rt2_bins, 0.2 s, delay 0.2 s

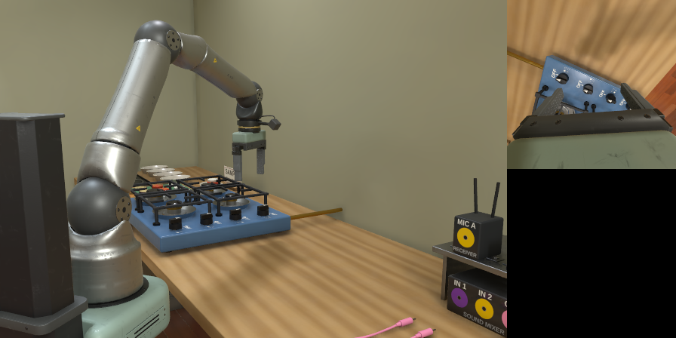R 598 -70 1057, 0 0 -100, -99 16 0, 110. Base. Camera -657 -598 1307, 91 38 -17, 38 -93 -1

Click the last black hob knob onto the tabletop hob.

1 128 128 128 128 128 128 0 128 128 128
